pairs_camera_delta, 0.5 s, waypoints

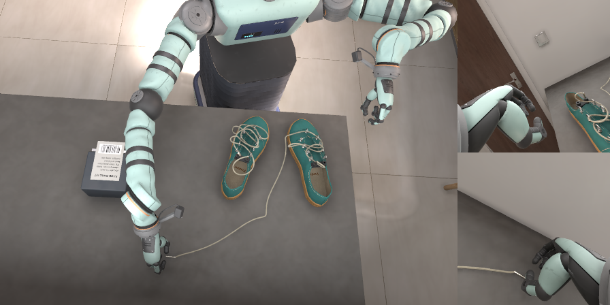R -165 276 946, 25 42 87, -19 90 -38, 7, tips 14 26 90, 15 54 92, 5 37 62. L 370 -89 964, -31 69 65, -23 -72 65, 7, tips 15 -26 90, 15 -54 92, 6 -37 62. Base. Camera 1014, 6 -39 -92

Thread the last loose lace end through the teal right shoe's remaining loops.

R: position x=+15 y=+8 z=+25 rotation rx=-0.5 ry=-0.2 rz=+0.6 grip=+1 thumb thumb_x=+0 thumb_y=+0 thumb_z=+0 index index_x=+0 index_y=+0 index_z=+0 middle middle_x=+0 middle_y=+0 middle_z=+0 | L: position x=+0 y=+0 z=+0 grip=+1 thumb thumb_x=+0 thumb_y=+0 thumb_z=+0 index index_x=+0 index_y=+0 index_z=+0 middle middle_x=-1 middle_y=+0 middle_z=+0 | base forward=+0 left=+0 turn_left=+0.0
